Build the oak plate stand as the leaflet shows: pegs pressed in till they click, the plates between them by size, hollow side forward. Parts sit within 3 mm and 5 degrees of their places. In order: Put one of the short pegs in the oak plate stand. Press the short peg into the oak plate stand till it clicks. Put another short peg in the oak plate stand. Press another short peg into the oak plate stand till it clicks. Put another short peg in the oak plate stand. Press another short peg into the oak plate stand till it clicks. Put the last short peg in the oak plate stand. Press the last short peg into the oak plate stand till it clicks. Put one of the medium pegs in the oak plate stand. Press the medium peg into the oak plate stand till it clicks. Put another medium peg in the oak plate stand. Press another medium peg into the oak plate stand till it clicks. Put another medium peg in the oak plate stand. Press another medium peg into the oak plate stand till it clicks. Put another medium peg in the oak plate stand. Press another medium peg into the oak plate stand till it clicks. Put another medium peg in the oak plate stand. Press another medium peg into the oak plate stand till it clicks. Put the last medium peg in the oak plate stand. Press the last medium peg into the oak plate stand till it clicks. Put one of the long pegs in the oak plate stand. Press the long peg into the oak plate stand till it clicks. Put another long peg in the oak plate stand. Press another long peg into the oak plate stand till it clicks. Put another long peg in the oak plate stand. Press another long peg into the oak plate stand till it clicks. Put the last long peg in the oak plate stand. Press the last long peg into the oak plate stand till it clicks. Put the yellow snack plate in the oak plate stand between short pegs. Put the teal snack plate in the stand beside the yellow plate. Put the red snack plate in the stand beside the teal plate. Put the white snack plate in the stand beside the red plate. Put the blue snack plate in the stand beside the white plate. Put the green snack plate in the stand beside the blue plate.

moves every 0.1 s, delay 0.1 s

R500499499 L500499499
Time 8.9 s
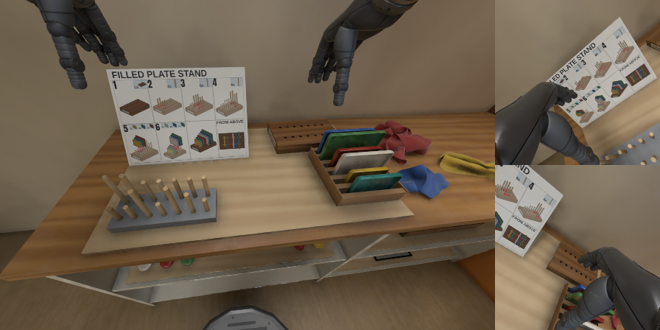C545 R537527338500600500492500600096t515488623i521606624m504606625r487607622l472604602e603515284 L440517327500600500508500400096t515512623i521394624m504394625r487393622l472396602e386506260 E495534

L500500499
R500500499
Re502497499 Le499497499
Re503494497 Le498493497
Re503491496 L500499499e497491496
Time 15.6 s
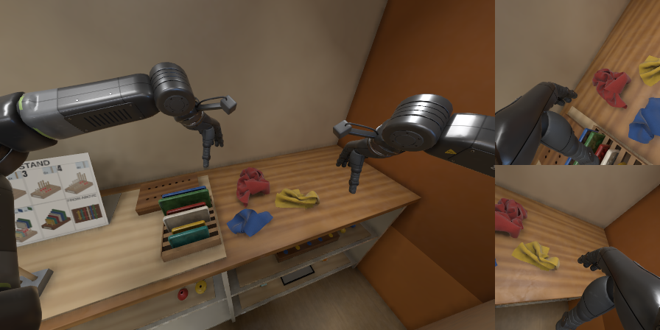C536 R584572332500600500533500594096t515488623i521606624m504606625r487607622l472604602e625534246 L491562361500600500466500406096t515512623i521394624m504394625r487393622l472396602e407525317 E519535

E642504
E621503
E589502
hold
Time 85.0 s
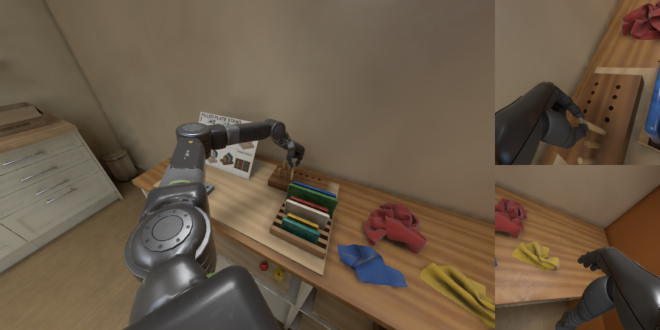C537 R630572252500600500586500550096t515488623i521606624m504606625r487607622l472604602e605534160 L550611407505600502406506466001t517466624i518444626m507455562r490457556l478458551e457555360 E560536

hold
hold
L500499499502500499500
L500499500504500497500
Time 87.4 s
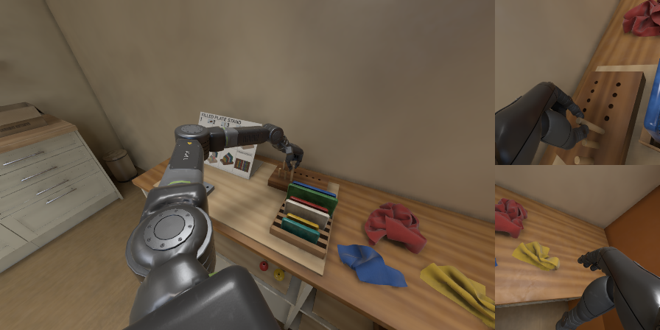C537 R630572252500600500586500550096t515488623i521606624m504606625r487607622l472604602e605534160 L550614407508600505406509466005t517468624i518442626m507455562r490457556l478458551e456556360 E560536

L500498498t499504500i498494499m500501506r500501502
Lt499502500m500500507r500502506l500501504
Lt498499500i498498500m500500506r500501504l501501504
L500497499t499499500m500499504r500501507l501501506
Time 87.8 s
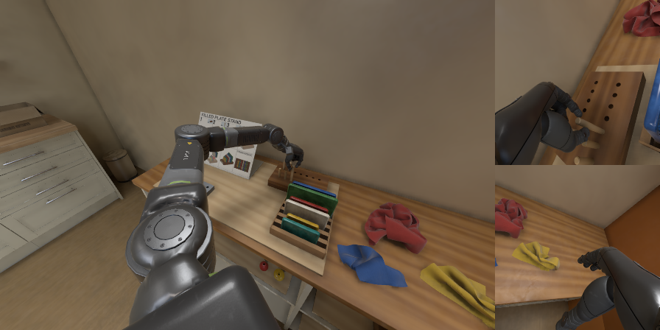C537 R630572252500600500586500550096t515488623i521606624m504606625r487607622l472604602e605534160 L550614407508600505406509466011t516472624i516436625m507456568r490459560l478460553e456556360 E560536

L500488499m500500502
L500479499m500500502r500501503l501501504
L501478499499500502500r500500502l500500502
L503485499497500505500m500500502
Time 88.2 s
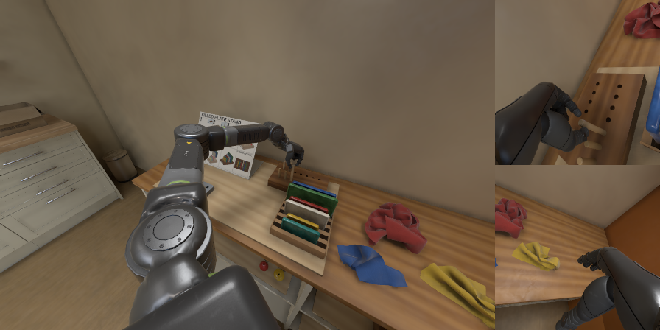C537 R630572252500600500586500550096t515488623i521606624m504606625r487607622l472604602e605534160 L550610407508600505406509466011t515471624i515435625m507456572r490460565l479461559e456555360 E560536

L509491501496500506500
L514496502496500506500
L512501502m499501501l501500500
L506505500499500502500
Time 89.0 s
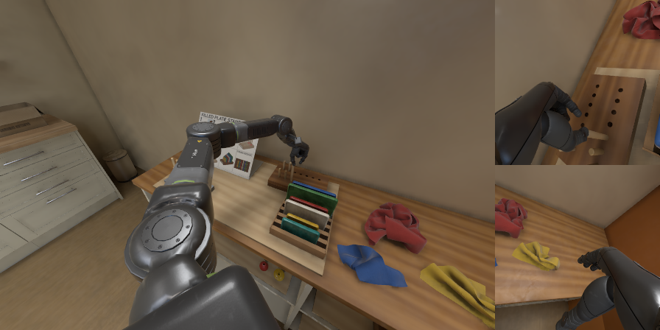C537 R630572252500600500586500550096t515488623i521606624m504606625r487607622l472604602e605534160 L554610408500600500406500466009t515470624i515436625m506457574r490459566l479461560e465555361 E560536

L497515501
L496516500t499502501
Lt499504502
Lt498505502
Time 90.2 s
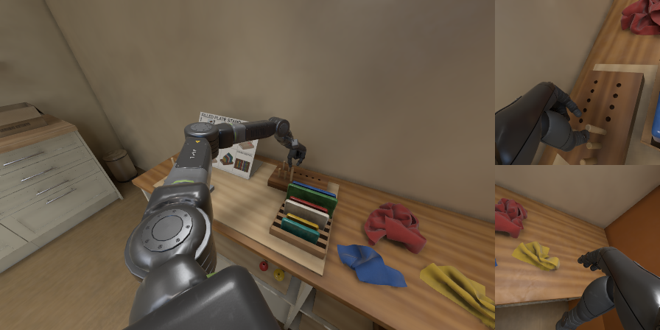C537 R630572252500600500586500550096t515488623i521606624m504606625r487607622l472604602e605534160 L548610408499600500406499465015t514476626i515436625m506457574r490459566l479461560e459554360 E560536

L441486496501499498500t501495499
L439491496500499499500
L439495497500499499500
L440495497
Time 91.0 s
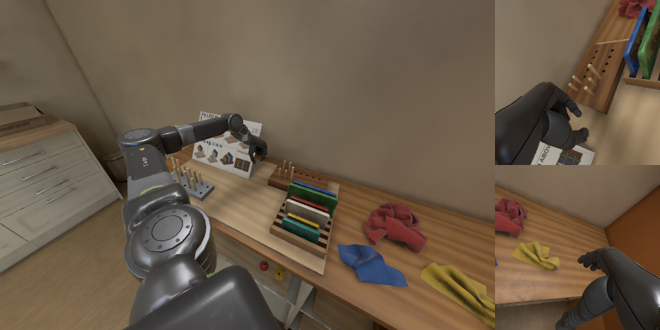C537 R630571252500600500586500550096t515488623i521606624m504606625r487607622l472604602e606534160 L502604407502600501408502462010t515471625i515436625m506457574r490459566l479461560e423553345 E560536

L440495498500499499500
L441496498
L440495498500499500500
L440495498500499499500
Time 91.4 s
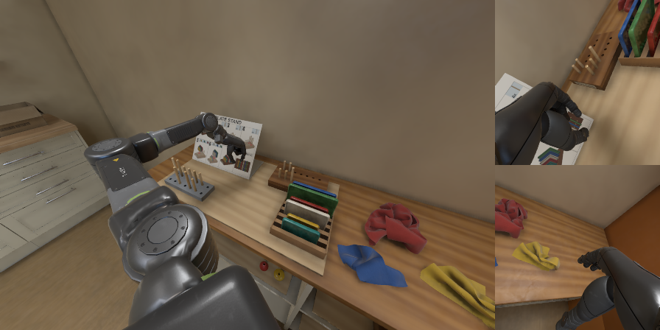C537 R630571252500600500586500550096t515488623i521606624m504606625r487607622l472604602e606534160 L479603407503600502408504461010t515471625i515436625m506457574r490459566l479461560e412555334 E560536

L440495498500498499500
L440495498
L440495498500499500500
L442498498500499500500
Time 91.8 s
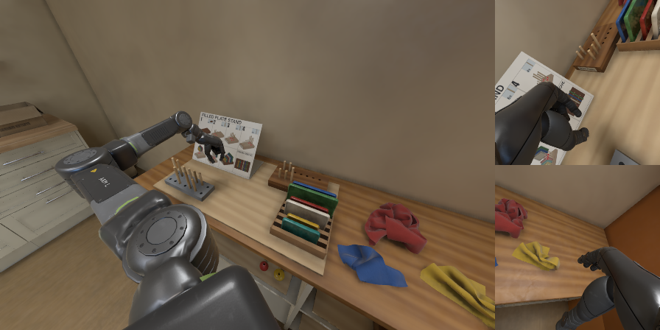C537 R630571252500600500586500550096t515488623i521606624m504606625r487607622l472604602e606534160 L456602406505600502409505459010t515471625i515436625m506457574r490459566l479461560e406557326 E560536

L444503498501499500500
L456510498500499500500
L474518498500499500500
L491517499
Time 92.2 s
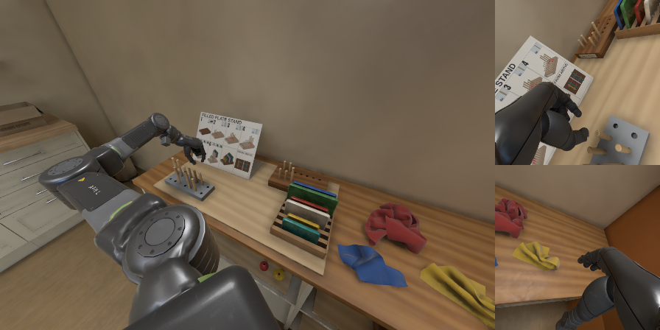C537 R630571252500600500586500550096t515488623i521606624m504606625r487607622l472604602e606534160 L439605406506600502409506458010t515471625i515436625m506457574r490459566l479461560e403559321 E560536

L499510500
hold
hold
hold
hold
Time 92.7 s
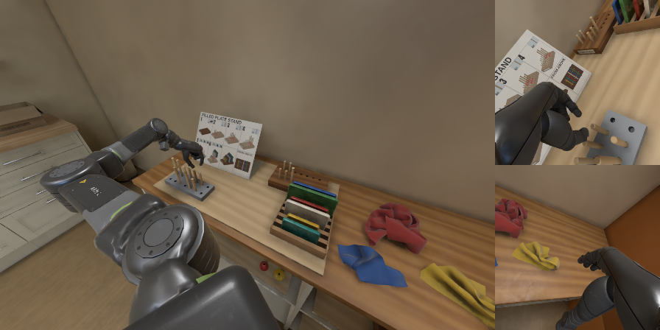C537 R630571252500600500586500550096t515488623i521606624m504606625r487607622l472604602e606534160 L438608406505600503410506458010t515471625i515436625m506457574r490459566l479461560e403560321 E560536

hold
L503499500
hold
L503499500
hold
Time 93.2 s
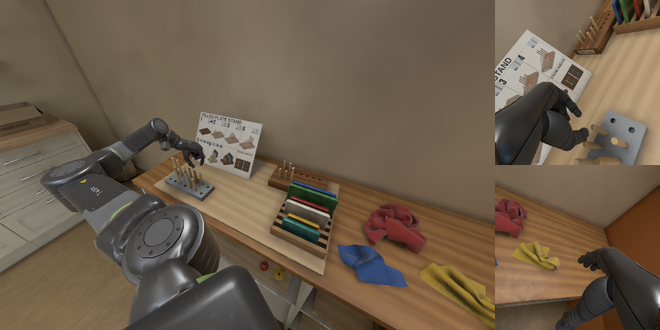C537 R630571252500600500586500550096t515488623i521606624m504606625r487607622l472604602e606534160 L438608406505600503410506458010t515471625i515436625m506457574r490459566l479461560e403560321 E560536

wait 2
L502507499
L503515499
L503524499
L502527500
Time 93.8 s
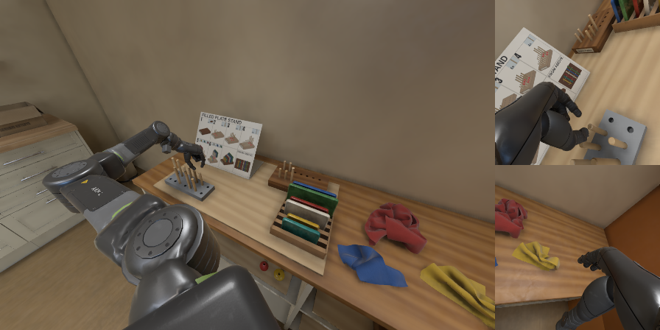C537 R630571252500600500586500550096t515488623i521606624m504606625r487607622l472604602e606534160 L439613406505600503410506458010t515471625i515436625m506457574r490459566l479461560e403561321 E560536

L501524500
L501517500t500496500i500502500
L501509499t500494500i500504500
L501504499t500494500i500505500
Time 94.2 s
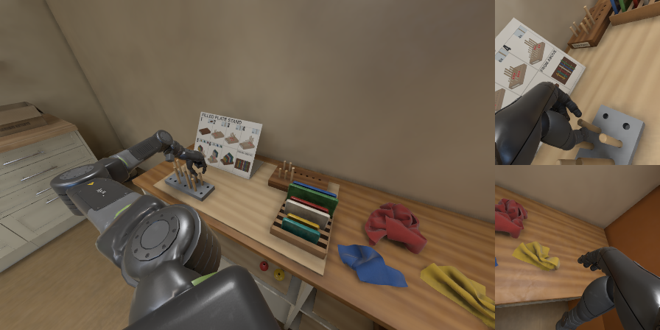C537 R630571252500600500586500550096t515488623i521606624m504606625r487607622l472604602e606534160 L439621406505600502410506458006t515468625i515437625m506457574r490459566l479461560e404564322 E560536

Lt500494500i500505500
Lt500494500i500505500
Lt500498499i500501499
Lt501494498i501506498r500500499l500500499
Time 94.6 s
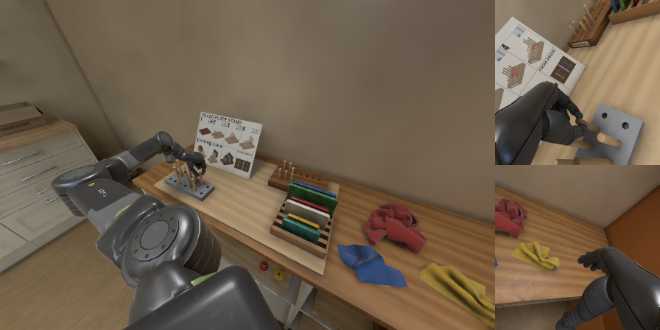C537 R630571252500600500586500550096t515488623i521606624m504606625r487607622l472604602e606534160 L439622406505600503410506458001t515464625i516440626m506457574r490459566l479461560e404564322 E560536

Lt501489496i502512496m501500497r500500497l500500497
L502494500t502485495i503514495
L502486500i502513495m500500497r500500497l501500497
L503474500t502485495i502514495m500500497r500500497l501499498
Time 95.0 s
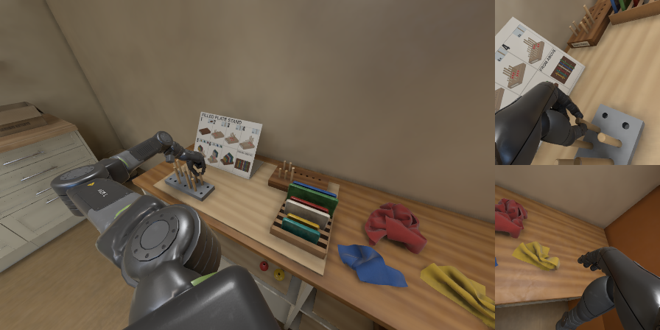C537 R630571252500600500586500550096t515488623i521606624m504606625r487607622l472604602e606534160 L439620406505600502410506458000t515464624i517442625m507457571r490460563l479461557e404564322 E560536

L504463500m500500497l501499498
L517461501500499500500m500500497r500500497l500500498
L537470504500497500500
L555481507500495500500m500500497r500499497l500500498e507493513
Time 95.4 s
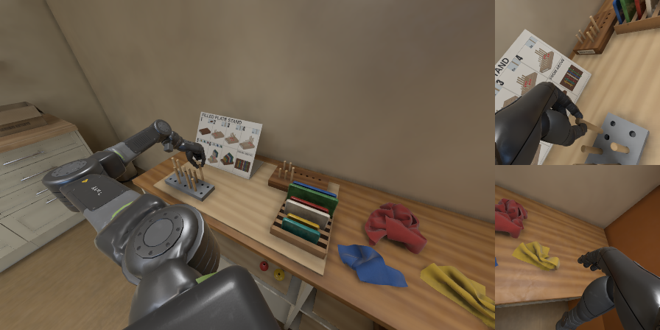C537 R630571252500600500586500550096t515488623i521606624m504606625r487607622l472604602e606534160 L445607406505600503410506456000t515464625i516442625m506456568r490460560l479460554e404559322 E560536

L563487509500493500500
L564490509500493500500
L563491508500493500500m500500497r499499498l500499499
L564491508500494500500
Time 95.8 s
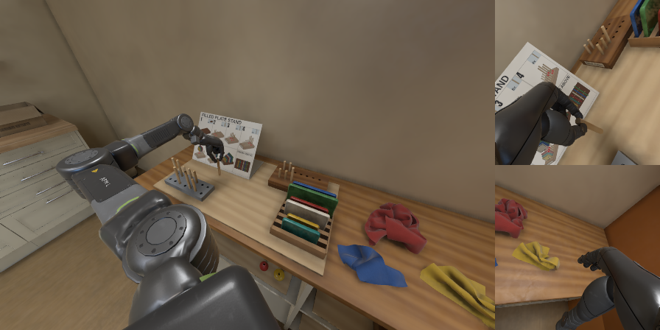C537 R630572252500600500586500550096t515488623i521606624m504606625r487607622l472604602e606534160 L468603410505600503414505449000t515464625i516442625m507456565r490458558l479460552e408556330 E560536

L563490508500493500500
L563490508501493500500m500499499r500499499l500499499
L563491507501493499500
L564491507500494499500
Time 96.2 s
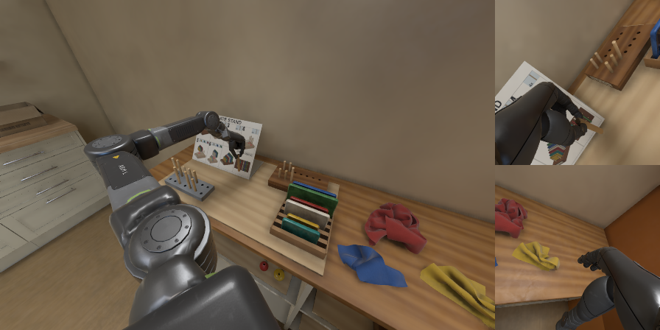C537 R630572252500600500586500550096t515488623i521606624m504606625r487607622l472604602e606534160 L492600413504600503419506441000t515464625i516442625m507455563r490457556l478458551e418552341 E560536

L563490508500494500500
L562490508500493500500
L563490508501493500500
L562491508501493500500
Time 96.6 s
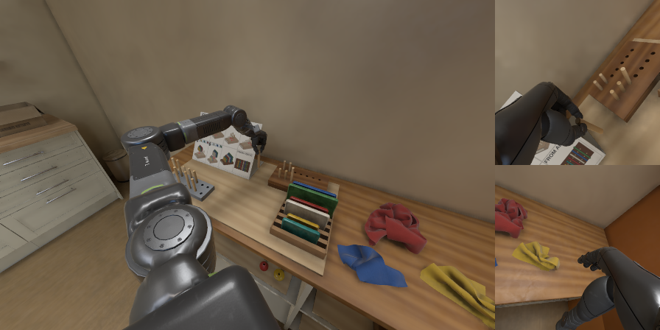C537 R630572252500600500586500550096t515488623i521606624m504606625r487607622l472604602e606534160 L515597416504600503425505435000t515464625i516442625m507455563r490457556l478458551e433553351 E560536

L563490507501494500500
L562490507500493500500e554499521
L562490507500493500500
L562492508501493500500
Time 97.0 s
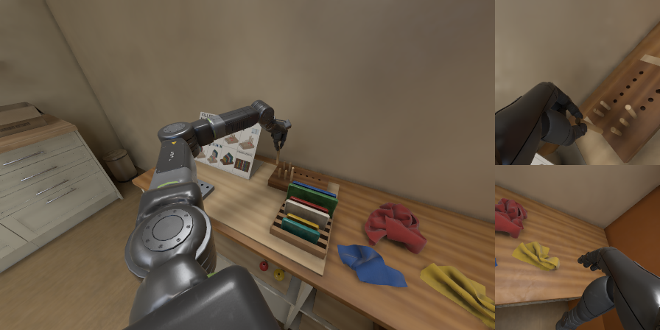C537 R630572252500600500586500550096t515488623i521606624m504606625r487607622l472604602e605534160 L542593420504600503431505427000t515464625i516442625m507455563r490457556l478458551e454553359 E560536

L561498507501494500500
L549512505501495500500
L530534503
L511546501
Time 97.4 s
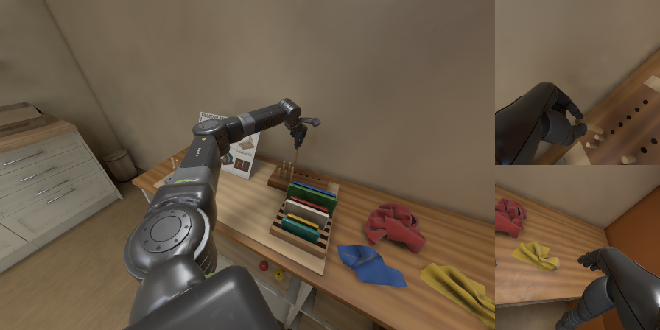C537 R630572252500600500586500550096t515488623i521606624m504606625r487607622l472604602e605534160 L558598422503600504435505424000t515464625i516442625m507455563r490457556l478458551e473554362 E560536

L501542500e504511500
L499525499
hold
L499502498
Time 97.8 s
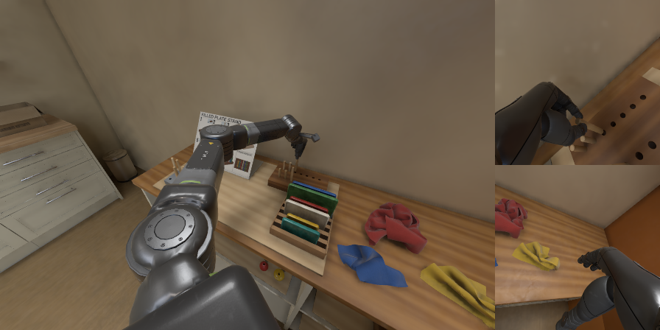C537 R630571252500600500586500550096t515488623i521606624m504606625r487607622l472604602e605534160 L559611422503600504436506424000t515464625i516442625m507455563r490457556l478458551e474557361 E560536

hold
hold
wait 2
L499498498
L498498498
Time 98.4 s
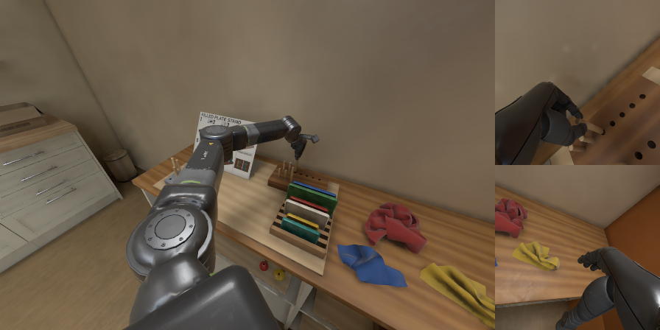C537 R630572252500600500586500550096t515488623i521606624m504606625r487607622l472604602e605534160 L559611422503600504435506424000t515464625i516442625m507455563r490457556l478458551e474557361 E560536

hold
hold
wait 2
L501499498499499500500
L501501498
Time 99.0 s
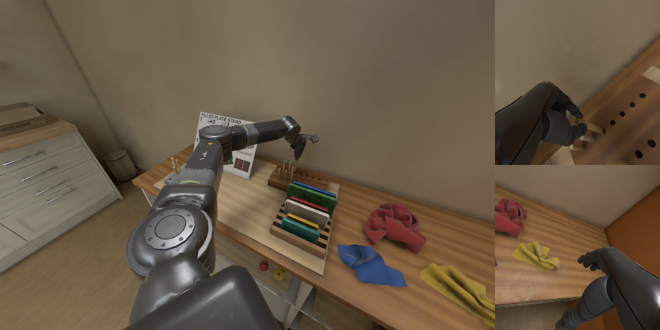C537 R630572252500600500586500550096t515488623i521606624m504606625r487607622l472604602e605534160 L558611422503600504436506424000t515464625i516442625m507455563r490457556l478458551e473557361 E560536

L500503498
L499505499
L499505499
hold
